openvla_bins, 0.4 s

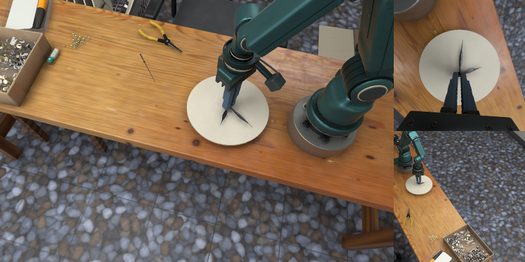R 76 -67 635, -3 46 89, -74 59 -33, 6. Camera 1293, 4 -46 -89

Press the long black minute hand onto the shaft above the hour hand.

128 125 123 128 128 128 26
